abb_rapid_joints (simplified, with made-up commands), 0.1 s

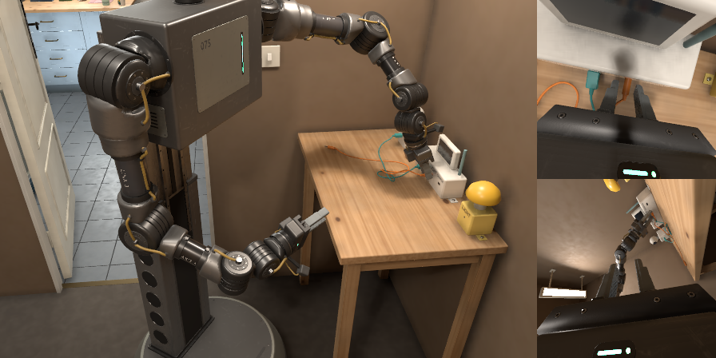R joints -7 -3 -12 82 -59 15 99, 366 78 118, 38 91 19, -31 31 -90, 30. L joints 73 57 -116 80 -35 -24 -34, 539 553 51, 34 24 -91, 57 -82 0, 28. Torso joints 867. Base. Camera 721 -839 849, -41 74 -53, 87 49 0
T_ROB_R: MoveAbsJ [-7.4,-3.0,-12.1,81.9,-58.5,15.0,98.9], v10, fine, tool0;
T_ROB_R: g_MoveTo 29.7;
T_ROB_L: MoveAbsJ [72.7,57.1,-116.5,80.1,-34.5,-23.9,-34.2], v10, fine, tool0;
T_ROB_L: g_MoveTo 27.6;
Set_torso [867.1];
Set_base [0.0,0.0,0.0];

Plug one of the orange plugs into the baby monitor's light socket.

T_ROB_L: MoveAbsJ [72.8,57.1,-116.5,80.1,-34.5,-23.8,-34.2], v10, fine, tool0;
T_ROB_L: g_MoveTo 28.0;
Set_base [0.1,0.0,0.0];
